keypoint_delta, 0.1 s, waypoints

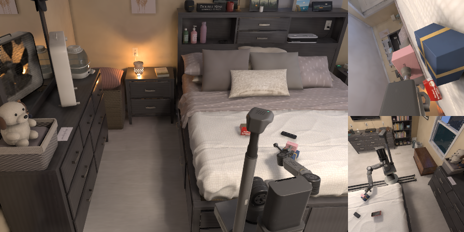R 857 1302 1734, 58 8 81, -17 99 2, 0. Base. Camera 1406, 0 52 86, 100 -1 0

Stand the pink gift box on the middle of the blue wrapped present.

R500509501500501500500501500 B500500500
